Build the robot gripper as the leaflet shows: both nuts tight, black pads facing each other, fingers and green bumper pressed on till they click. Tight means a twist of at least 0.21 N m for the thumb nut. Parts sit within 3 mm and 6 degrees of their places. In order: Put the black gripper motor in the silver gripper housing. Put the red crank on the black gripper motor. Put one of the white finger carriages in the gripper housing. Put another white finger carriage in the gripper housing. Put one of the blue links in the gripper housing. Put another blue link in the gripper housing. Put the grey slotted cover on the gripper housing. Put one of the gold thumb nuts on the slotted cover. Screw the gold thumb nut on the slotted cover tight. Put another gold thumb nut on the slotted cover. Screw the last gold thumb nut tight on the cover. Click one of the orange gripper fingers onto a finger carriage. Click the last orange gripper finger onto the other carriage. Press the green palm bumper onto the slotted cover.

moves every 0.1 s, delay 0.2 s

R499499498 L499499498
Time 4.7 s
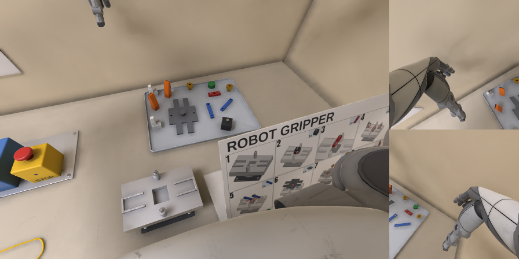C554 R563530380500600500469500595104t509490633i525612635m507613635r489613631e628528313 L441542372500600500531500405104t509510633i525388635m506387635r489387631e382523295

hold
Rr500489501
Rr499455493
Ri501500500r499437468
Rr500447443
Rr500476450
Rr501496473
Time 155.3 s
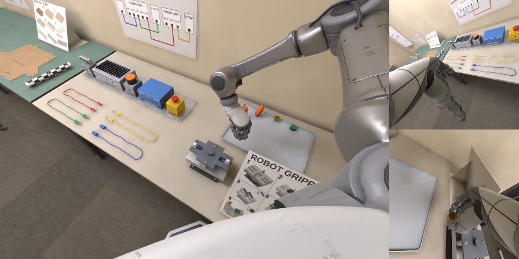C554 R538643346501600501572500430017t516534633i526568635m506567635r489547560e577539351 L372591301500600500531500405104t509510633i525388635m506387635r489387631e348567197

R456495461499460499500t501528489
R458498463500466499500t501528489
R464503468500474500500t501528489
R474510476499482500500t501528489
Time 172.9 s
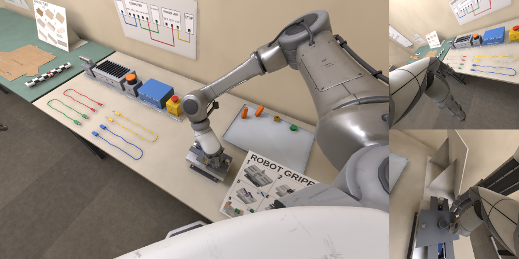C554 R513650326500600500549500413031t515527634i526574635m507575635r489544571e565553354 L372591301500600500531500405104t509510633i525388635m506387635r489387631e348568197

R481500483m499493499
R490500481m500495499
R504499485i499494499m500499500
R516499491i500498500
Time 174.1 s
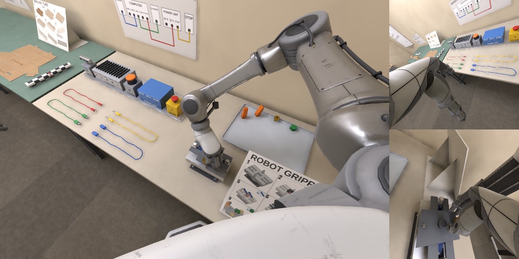C554 R513650326500600500549500413030t515528634i526574635m507574635r489544571e565553354 L372591301500600500531500405104t509510633i525388635m506387635r489387631e348568197

R481500483m499493498e479501502
R490499481m499494498e489502501
R504499484i499494499m500499500
R517500491
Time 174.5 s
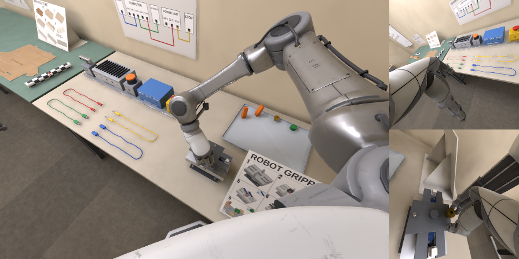C554 R505649321501600500549500413033t515527634i526577636m507574635r489544571e558554355 L372590301500600500531500405104t509510633i525388635m506387635r489387631e348567197

R525499501i500499500
R526500509i500501500m500501500
R521500516
R511500518t501508499
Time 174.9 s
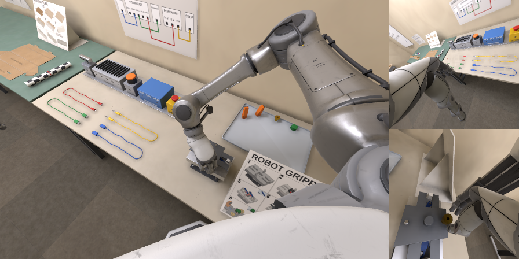C554 R511649319500600501549501413037t514521635i526573635m507574635r489544571e565552354 L372590301500600500531500405104t509510633i525388635m506387635r489387631e349567198

R497500514
R485500508t500501500
R478499498
R475499489
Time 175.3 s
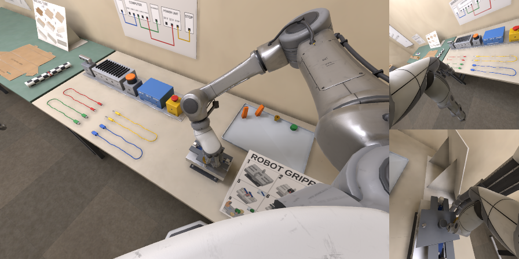C554 R513649326500600500549500413031t515528634i526574635m507575635r489544571e565552354 L372590301500600500531500405104t509510633i525388635m506387635r489387631e348567197

R480500483m499492498
R489500481i498496500m500493499
R503499484i498493500m500498500
R516499490i500498500m500501500
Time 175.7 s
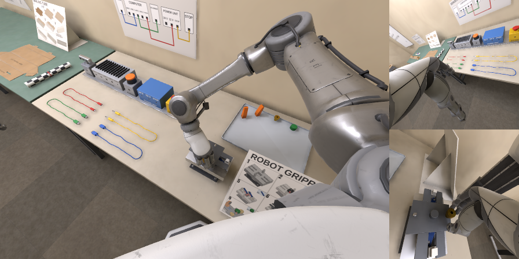C554 R505649321501600500549500413032t515527634i526577635m507574635r489544571e558554355 L372590301500600500531500405104t509510633i525388635m506387635r489387631e348567198

R525499501
R527500510i500501500
R521500516i500501500
R512500517t501508499
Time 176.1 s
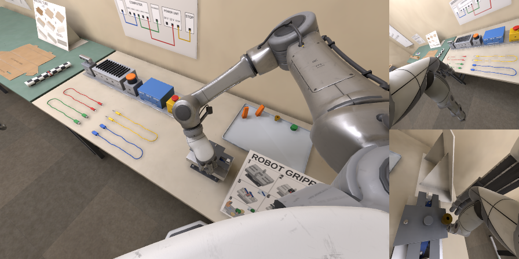C554 R511649320500600500549501413036t514521635i526574635m507574635r489544571e565552354 L372590301500600500531500405104t509510633i525388635m506387635r489387631e349567198

R497499514
R485500508t500501500
R477499498e476501503
R475499489t500499500
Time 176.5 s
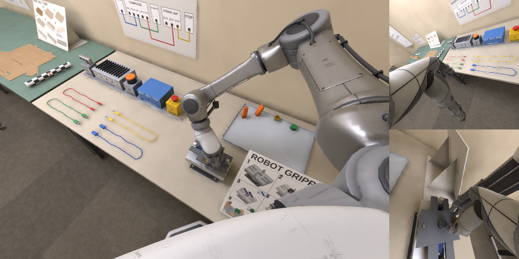C554 R513649326500600500549500413031t515528634i526574635m507575635r489544571e565552354 L372590301500600500531500405104t509510633i525388635m506387635r489387631e348567197

R481499483m498492499
R491500482i498495499m499493499
R506499493i498494499m500498500
R518500505i500498500m500501500
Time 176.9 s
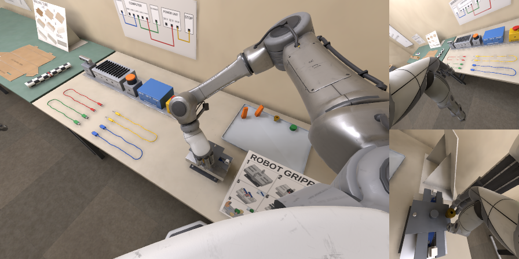C554 R505650321501600500549500413032t515527634i526577636m507574635r489544571e557554355 L372591301500600500531500405104t509510633i525388635m506387635r489387631e348567197

R517500508
Ri501500500m500501500
Ri500501500
hold
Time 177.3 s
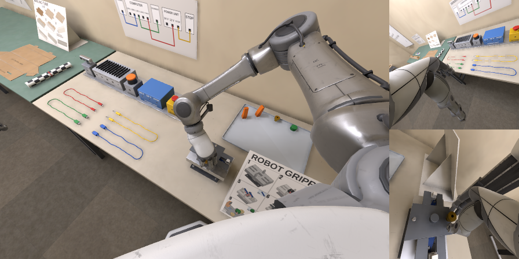C554 R510650322500600500549500413031t515527634i526574635m506574635r489544571e562553354 L372590301500600500531500405104t509510633i525388635m506387635r489387631e348567197

hold
hold
R502500499t500503500i500497500m500496500
R502501499t501504500i500495500m500495500
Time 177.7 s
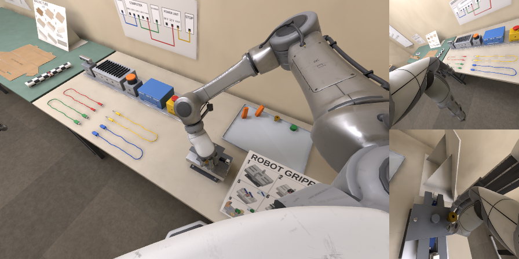C554 R510650322500600500549500413031t515527634i526574635m507574635r489544571e563553354 L372591301500600500531500405104t509510633i525388635m506387635r489387631e349567197

Rt501504500i500495500m500495500
R501501499t501504500i500495500m500495500
Ri500495500m500495500
Rt500506499i499497499m500497499
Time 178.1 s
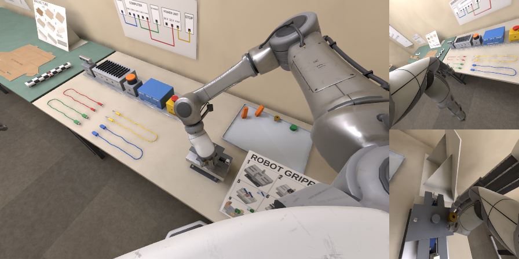C554 R510650322500600500549500413023t515531634i526569636m507569636r489544571e562553354 L372591301500600500531500405104t509510633i525388635m506387635r489387631e348567197

Rt502522493i498490496m500490495r500500498
Rt504536484i497483493m499484491r500500497
R501500500500502500500t505539481i497481492m499481490r500500497
R502499500500506500500t505539482i497479492m499481491r500500497
R502499500500511500500t504538482r500500497
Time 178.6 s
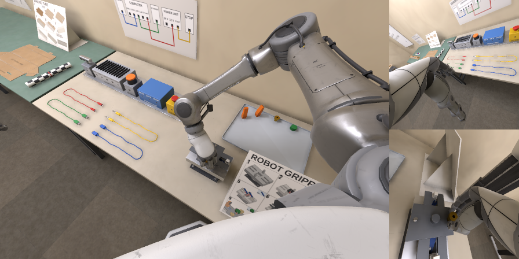C554 R510651322500600500548500412018t516534633i525568635m506567635r489544568e562554354 L372591301500600500531500405104t509510633i525388635m506387635r489387631e349567197

R502499500500515500500t504537482r500500497
R502499500500519501500t504538482r500501497
R502499499500522501500t504538482r500501497
R502499499500524500500t504538482r500501497
